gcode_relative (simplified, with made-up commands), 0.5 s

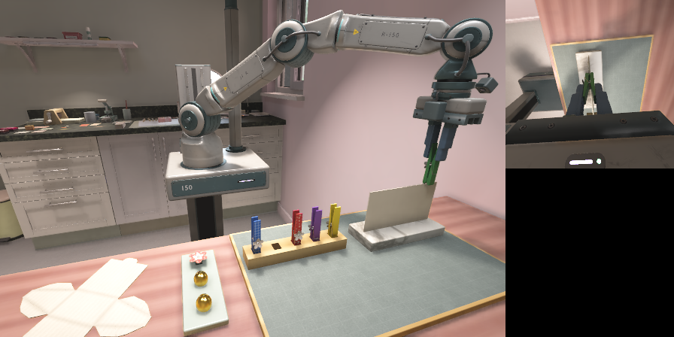R 533 477 209, -1 0 -100, 100 1 -1, 17. Base. Camera 925 -54 363, -91 25 -33, 27 96 -1

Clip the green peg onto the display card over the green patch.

G91 G1 X0.1 Y-0.6 Z-42.3 A0.0 B0.0 C0.0 S14.8
